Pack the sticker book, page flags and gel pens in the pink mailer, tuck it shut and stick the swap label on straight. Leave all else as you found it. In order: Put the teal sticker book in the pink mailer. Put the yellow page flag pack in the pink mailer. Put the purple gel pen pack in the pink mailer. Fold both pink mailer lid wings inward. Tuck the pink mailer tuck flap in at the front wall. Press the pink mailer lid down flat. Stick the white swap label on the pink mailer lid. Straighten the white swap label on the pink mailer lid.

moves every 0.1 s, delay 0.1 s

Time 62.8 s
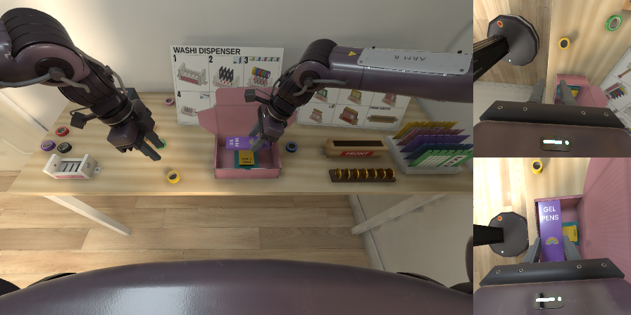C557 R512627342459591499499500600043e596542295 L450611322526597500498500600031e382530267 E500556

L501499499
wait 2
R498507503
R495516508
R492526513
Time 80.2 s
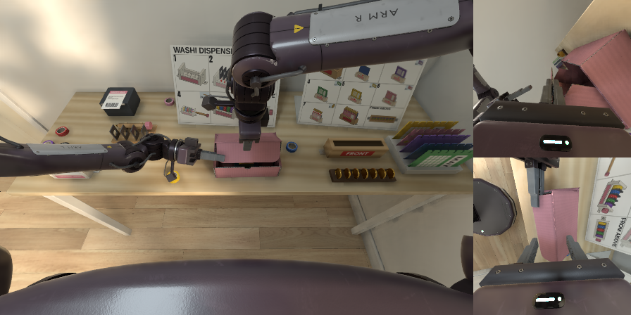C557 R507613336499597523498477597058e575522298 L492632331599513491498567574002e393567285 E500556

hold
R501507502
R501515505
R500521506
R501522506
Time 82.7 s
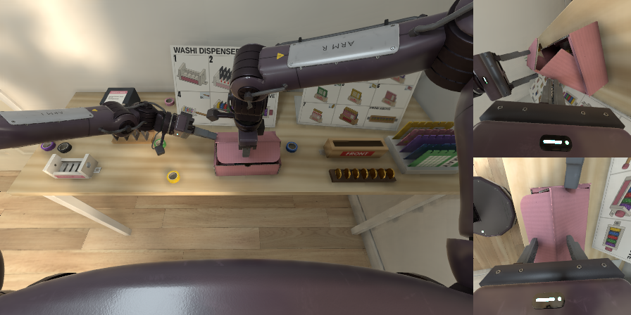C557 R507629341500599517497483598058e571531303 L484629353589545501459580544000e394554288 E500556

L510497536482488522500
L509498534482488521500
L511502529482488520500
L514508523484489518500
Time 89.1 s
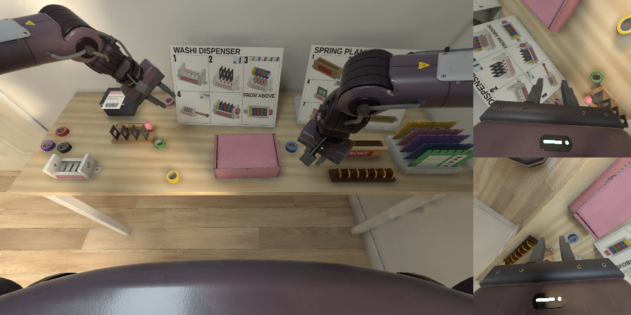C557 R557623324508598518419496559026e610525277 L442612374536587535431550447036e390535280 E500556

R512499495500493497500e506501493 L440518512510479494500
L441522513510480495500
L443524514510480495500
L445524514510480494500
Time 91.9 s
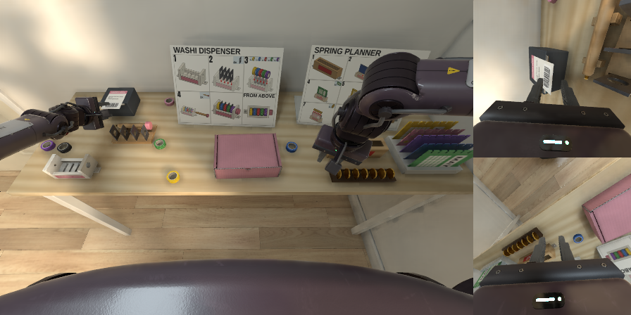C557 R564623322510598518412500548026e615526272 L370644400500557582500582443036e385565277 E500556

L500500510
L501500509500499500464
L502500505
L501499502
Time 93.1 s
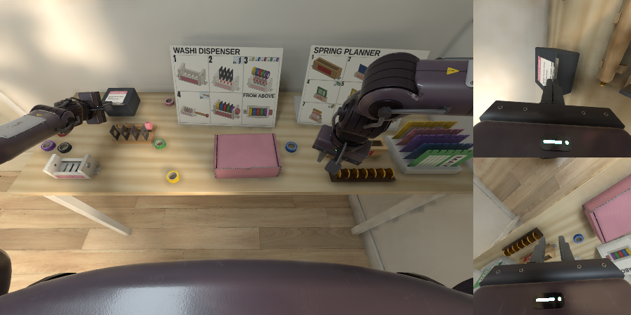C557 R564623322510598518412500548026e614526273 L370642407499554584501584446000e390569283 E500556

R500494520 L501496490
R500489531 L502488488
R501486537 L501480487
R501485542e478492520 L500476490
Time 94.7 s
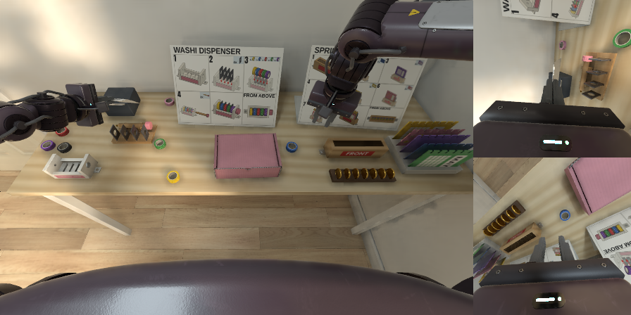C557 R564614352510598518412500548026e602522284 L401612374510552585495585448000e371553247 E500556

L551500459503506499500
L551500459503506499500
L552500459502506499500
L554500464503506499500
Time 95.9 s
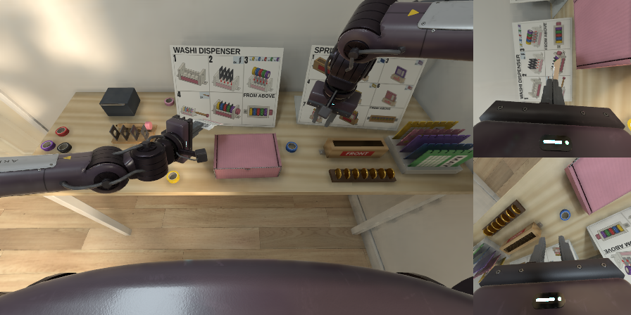C557 R564614352510598518412500548026e601522284 L477614350534540585486592462000e379557269 E500556

L561501516503506499500
L561501516503505499500
L557501516503505499500
L545500512502504500500e536507524
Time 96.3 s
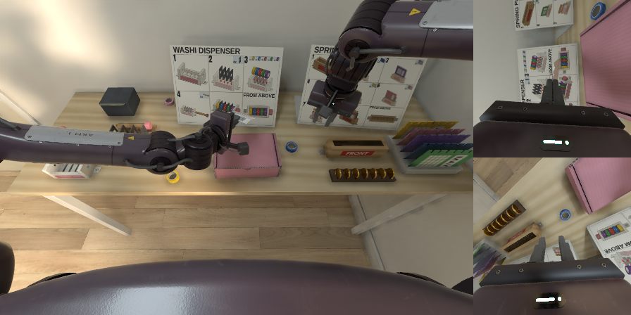C557 R564614352510598518412500548026e601522284 L504614358541536584485593468000e397560291 E500556

L530500508501503500500e527503516
L514499504501502500500
hold
hold
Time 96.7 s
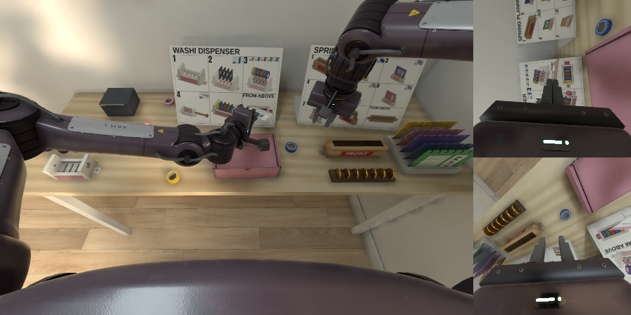C557 R564614352510598518412500548026e601522284 L515615361545534583484594470000e409562298 E500556

hold
hold
L500500499
R499499499
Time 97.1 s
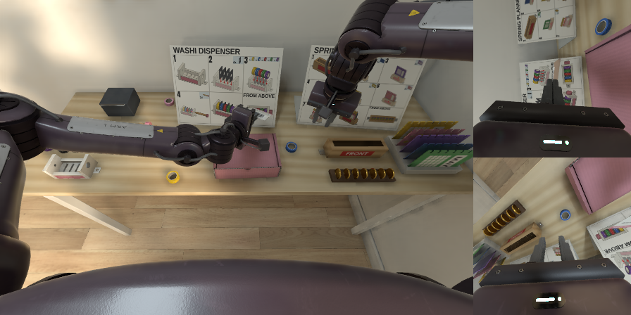C557 R564614352510598518412500548026e601522284 L515615361545534583484594470000e409562298 E500556

hold
hold
hold
B499498503
B497490511
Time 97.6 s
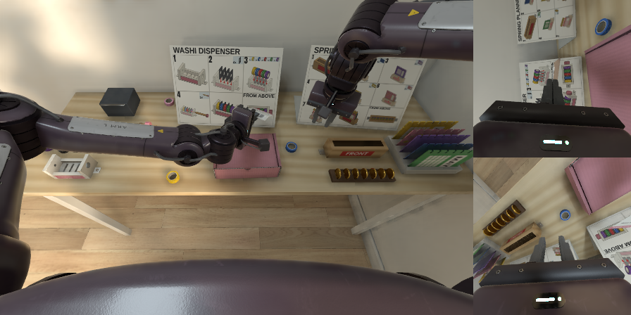C557 R564614352510598518412500548026e601522284 L515615361545534583484594470000e409562298 E500556

B493479523
B490469535
B487460545
B485452552
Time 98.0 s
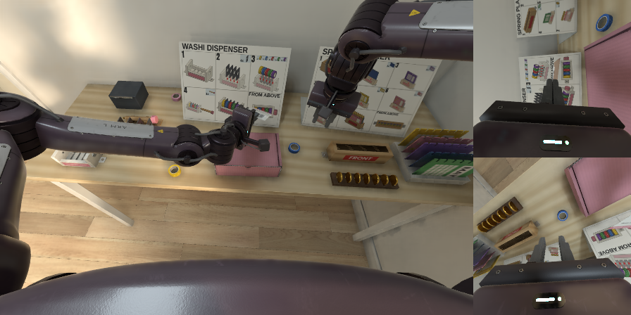C557 R565614352510598518412500548026e601522282 L516615361545534583484594470000e409562300 E500556

R501500499 B484446559
B483443563
L500500500 B483442565
B483443564
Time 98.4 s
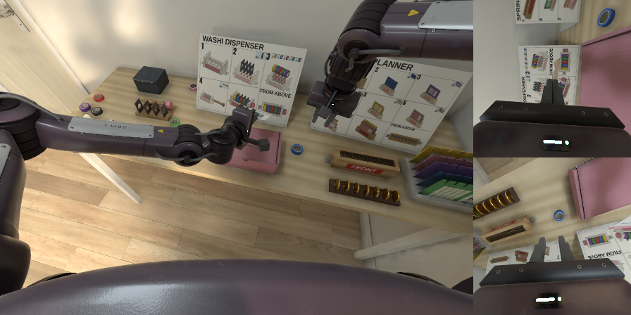C557 R564614352510598518412500548026e599522283 L515615361545534583484594470000e408562302 E500556

B484446560
B485451555
B487458548
B490466539
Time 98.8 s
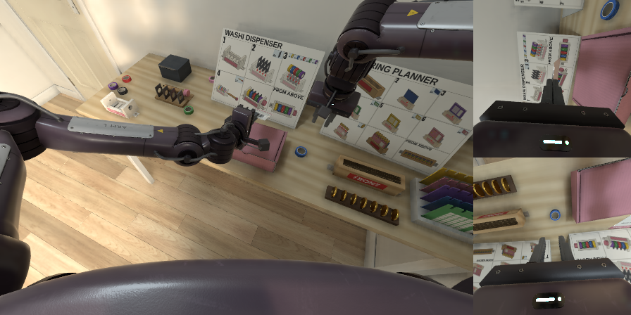C557 R564614352510598518412500548026e599522284 L515615362545534583483594470000e407562301 E500556

B492475527
B495486515
hold
hold
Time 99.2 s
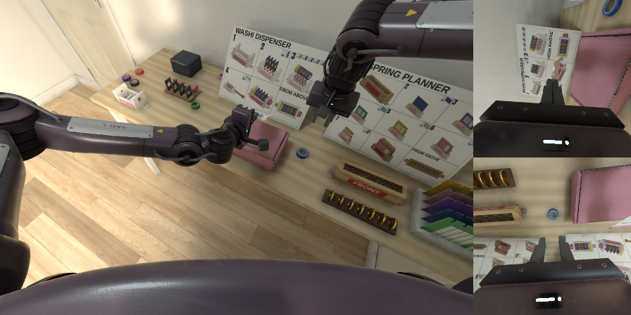C557 R563614352510598518412500548026e599522284 L515615362545534583483594470000e407562298 E500556

hold
hold
hold
hold
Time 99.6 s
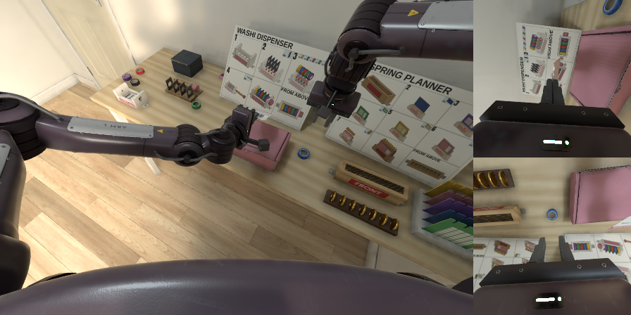C557 R564614352510598518412500548026e601522284 L516615361545534583484594470000e409562298 E500556

hold
hold
hold
L499511500
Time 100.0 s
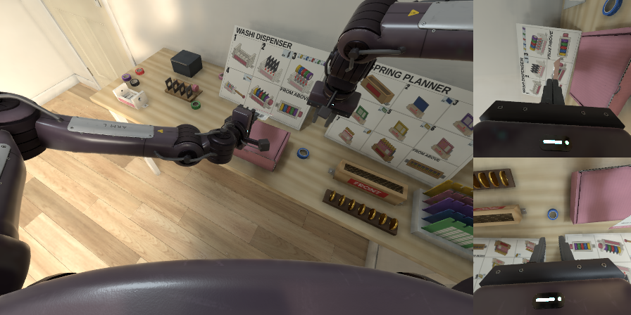C557 R564614352510598518412500548026e601522284 L515615361545534583484594470000e409562298 E500556

R498500500 L499522500
R492503505 L499527500
R484507511 L499526500500499500500
R475512519 L499521500e510508503
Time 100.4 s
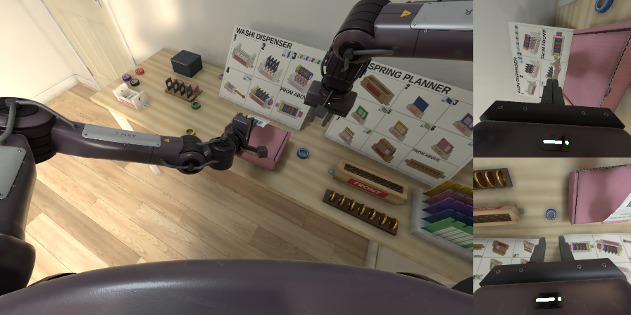C557 R562615354510598518412500548026e599522285 L515625362544535583483594470000e411565299 E500556

R467516525 L499515500e507505502
R464517528e462518529 L498513499e506506502
R464517527e461524527 L498513496
R465519526501499500500 L498512495
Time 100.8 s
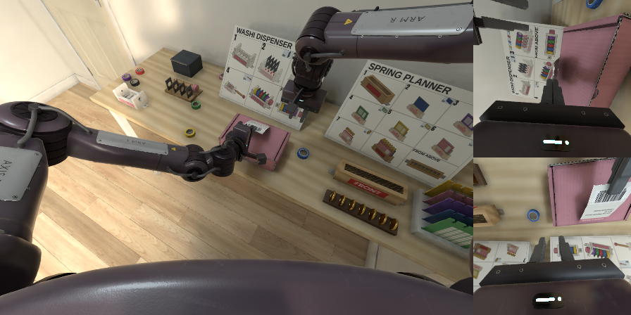C557 R548623365510598518412500548026e586527296 L515632362544535583484594470000e415568300 E500556

R466522524 L497512494
R467525522 L497512494
R468528519 L497512494
R474525514 L498512494
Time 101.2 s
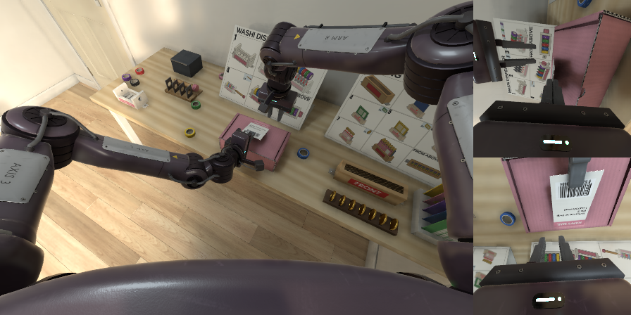C557 R533634376510598518412500547026e568537305 L514638360544535583484594470000e416571300 E500556

R482519509 L498511495
R491514505 L499506496
R496511502e487519501
R500510500 L501499498e499504498
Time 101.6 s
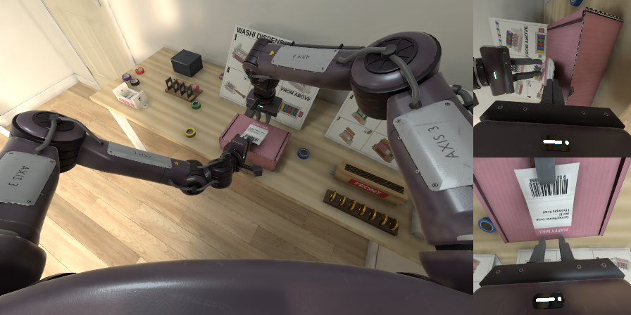C557 R526642380510598518412500547026e555547307 L514642358544534583484594470000e417573299 E500556

R501511498500500500500
R501506498
hold
hold
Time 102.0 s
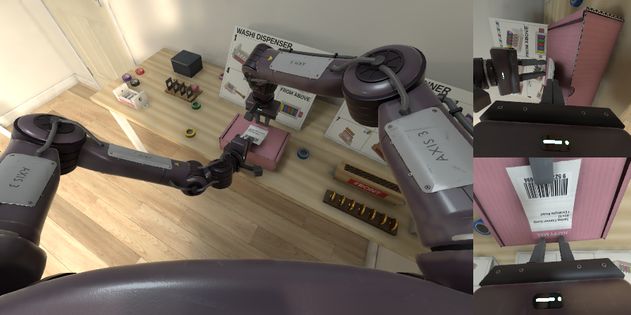C557 R525646381510598519412500547026e554551307 L514642358544534583484594470000e417574299 E500556

L500500499500500500512
hold
L500499499
hold
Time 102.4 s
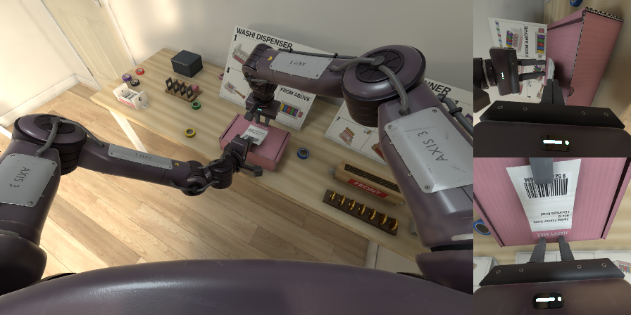C557 R525646381510598519412500547026e554551308 L514642359544534583484594470000e417575299 E500556

hold
hold
L497499495
L493499488e490506494
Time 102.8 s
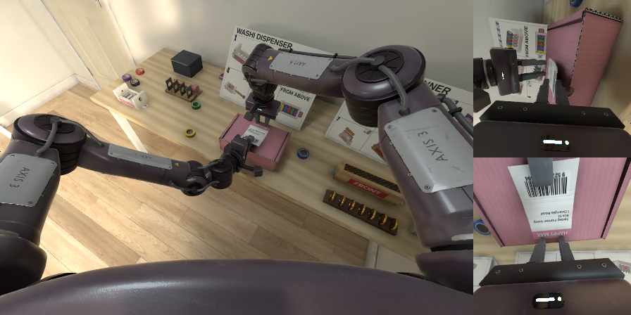C557 R525646381510598519412500547026e554551308 L513642358544534583484594470012e417574299 E500556

L491499481e485513489
L489499478e483513487
L490504480e488513489
L492515484e494519489
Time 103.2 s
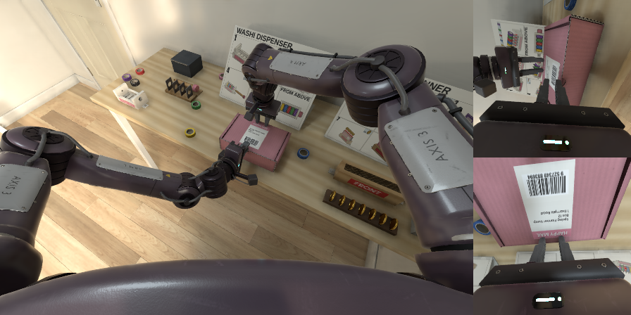C557 R526645381510598519412500547026e554551308 L509642350544535583484594469012e411578295 E500556

L495523489e499522489
L498525495
L502519500
L504510506
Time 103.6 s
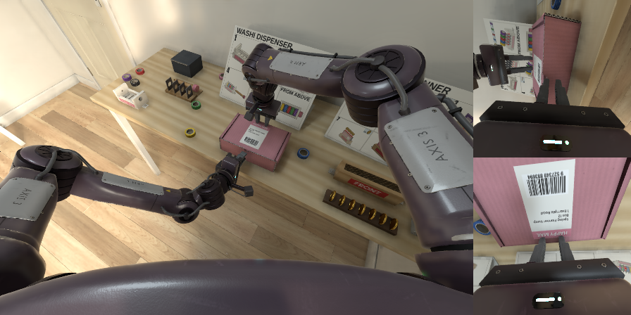C557 R526645381510598519412500547026e554551308 L507651347544534583484594470012e410586291 E500556

R498502495 L504503507
R495502488 L503500503
R492503481
R490503478
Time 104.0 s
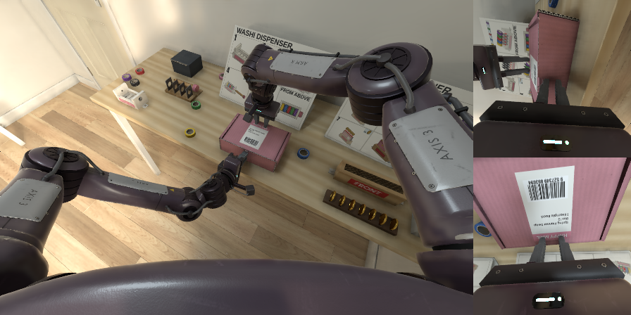C557 R524645379510598519412500547026e555550307 L508653349544534583484594470012e412588291 E500556

R489503477
R489503477
R489503477
R490503478
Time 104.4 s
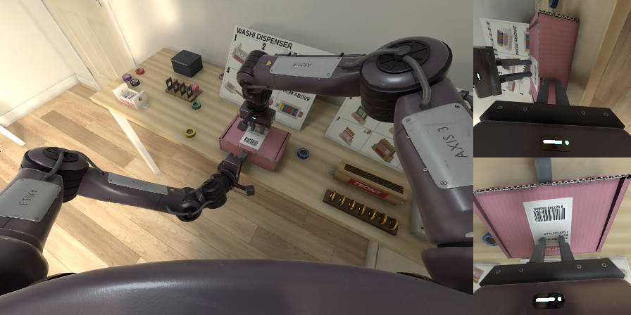C557 R520646371510598519412500547026e559548307 L508653349544534583484594470012e412588291 E500556

R489503477
R490503478
R490503478
R491503480
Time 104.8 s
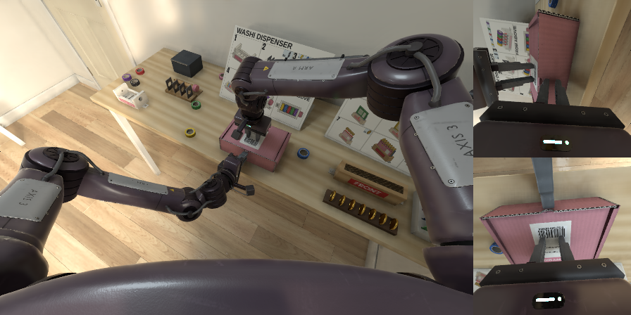C557 R516646362510598519412500547026e561547307 L508653349544534583484594470012e412588291 E500556

R493503484
R496503491
hold
R500502497
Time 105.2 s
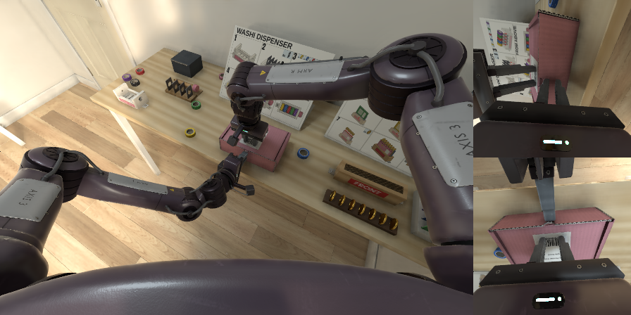C557 R513646358510598519412500547026e562547307 L508653349544534583484594470012e412588292 E500556

hold
R500496498
R501484499
R510468497500500500540 L497498494
R523457491500500500540 L491494485
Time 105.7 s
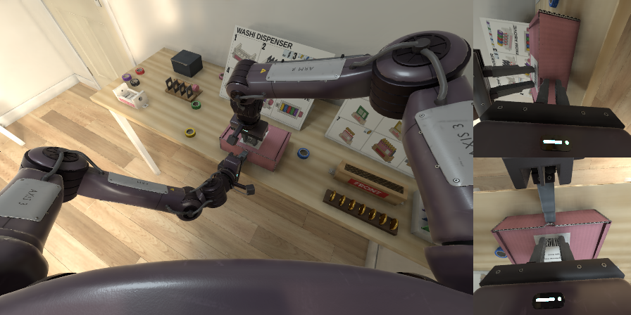C557 R513643357510598518412500547026e562545307 L508653349544534583484594470012e413588291 E500556

R535455484500500500540e537468487 L480486486500500500540
R545461478500500500540e542464480 L466475496500500500540
R548466475500500500540e544470476 L457469508500500500540
R548468475499501500540e545479473 L454466515500500500540
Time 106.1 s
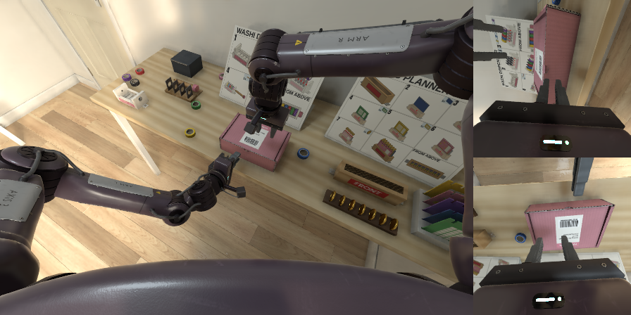C557 R527625351510598519411500546044e578531301 L499647345544535583484594470012e403582288 E500556

R543472479499501500540e535478472 L454466518501501500540
R533479484500500500537e524482476 L455467518500501500540
R520487490 L461471515500500500540
R508495495 L471478511500500499540
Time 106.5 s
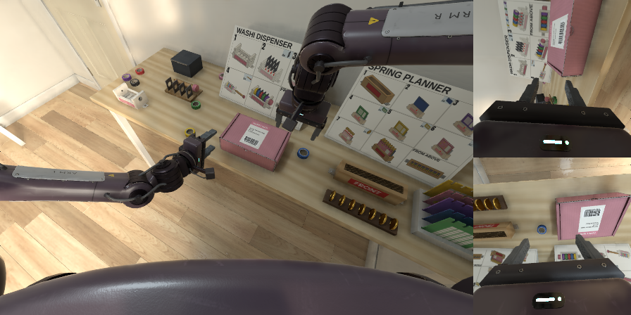C557 R545613343509598519412499547102e595522288 L478632353544534583483594470060e385567277 E500556

L482487507500500499536
hold
hold
L501499499
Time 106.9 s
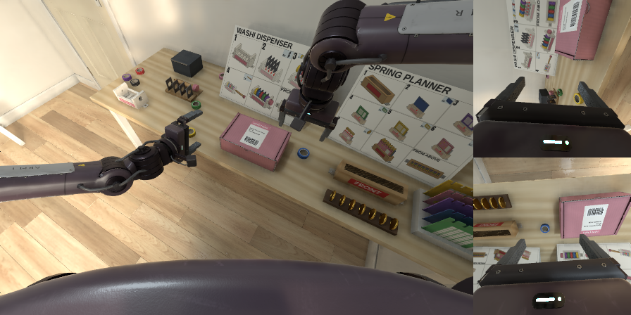C557 R547612342510598519412500547110e597521287 L470626357545534583485594470110e380562270 E500556

hold
hold
hold
L499500499
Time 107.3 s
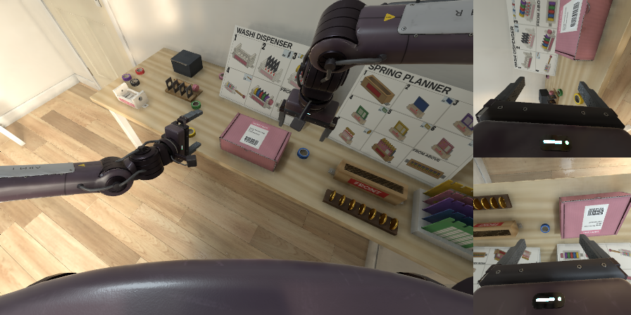C557 R547612342510598519412500547110e597521287 L470625357544534583484594470110e380562270 E500556

hold
L500499499
hold
hold
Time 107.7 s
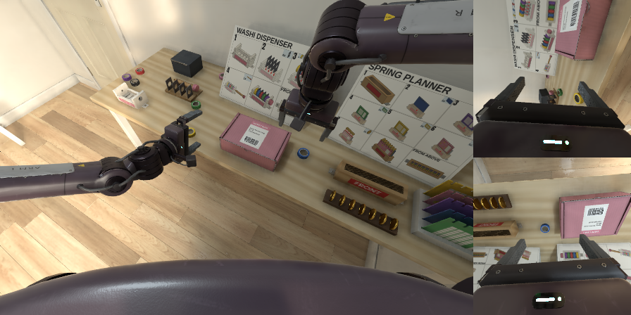C557 R547612342510598519412500547110e597521287 L470626357544534583484594470110e380562270 E500556

hold
hold
hold
hold
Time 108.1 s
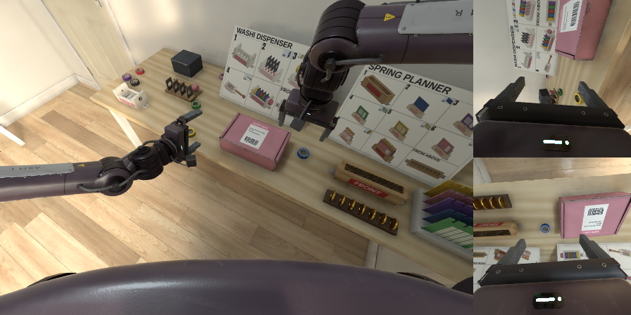C557 R547612342510598519412500547110e597521287 L470625357544534583484594470110e380562270 E500556

hold
hold
hold
hold
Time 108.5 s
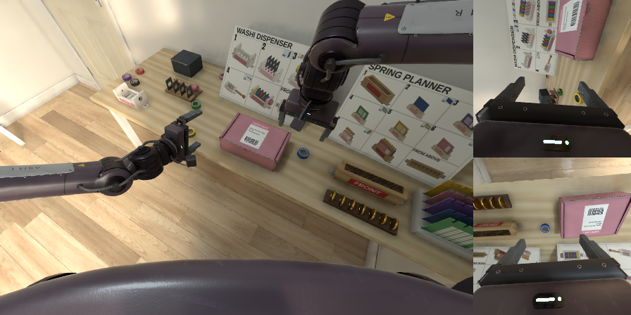C557 R547612342510598519412500547110e597521287 L470625357544534583484594470110e380562270 E500556

done
